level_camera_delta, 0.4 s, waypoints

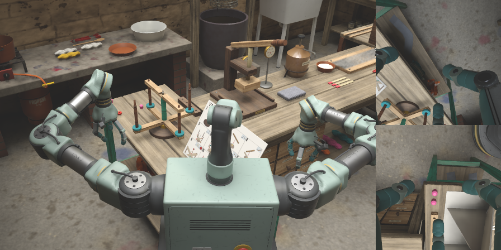R 442 971 1187, 0 100 -1, -100 0 -8, 71, tips 0 -44 147, 38 22 146, -38 22 146. L -309 866 1195, 0 100 -1, -83 0 -56, 82, tips 0 15 147, 56 -33 147, -57 -33 146. Base. Camera 1959, 0 56 83, 100 1 0

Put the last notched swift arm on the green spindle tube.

R500500500500500500501t500500500i500500500m500500500 L499500500500500500501t500501501i500499501m500500500 B527417623
